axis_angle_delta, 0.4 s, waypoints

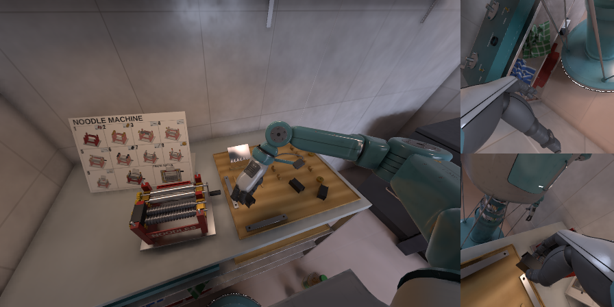R 387 -154 918, 4 0 -100, -38 93 -1, 21, tips 15 29 124, 22 65 125, 4 65 125. L 25 337 610, -38 27 -89, -88 21 44, 96, tips 15 12 123, 21 -106 124, 4 -106 125. Base. Head -17 43. Camera 150 -25 1359, 69 -22 -69, -30 -95 0

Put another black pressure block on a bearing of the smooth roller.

right position: 5.9 12.8 7.8; rotation: 0.04 -0.16 -0.99 24.9; gripper: 0.7; thumb: 0.2 2.1 -0.7; index: -0.1 -1.4 -0.5; middle: 0.0 -0.7 -0.3
left position: 0.0 0.0 0.0; thumb: 0.0 0.0 0.0
